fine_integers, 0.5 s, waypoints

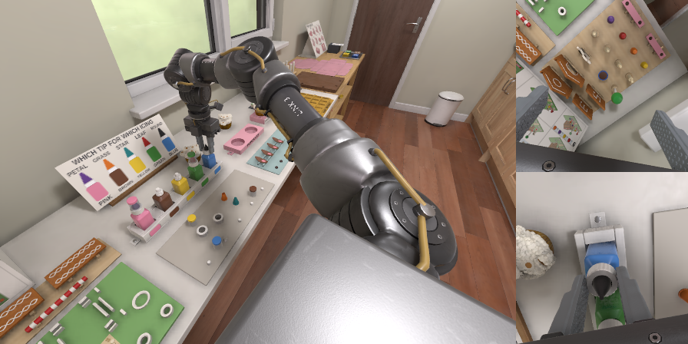R 636 -454 102, 0 0 -100, -97 -25 0, 31. L 421 320 333, 0 0 -100, -72 69 1, 110. Base. Camera 102 -67 553, 45 -59 -67, -79 -61 0
63624,-45376,10150,-24797,19254,-4,3071,42145,32029,33255,12363,-28849,-75,11000,0,0,0

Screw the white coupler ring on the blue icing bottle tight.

63507,-45334,10108,-9150,30044,40,2514,42123,32070,33227,12361,-28848,-70,11000,-4,1,-2
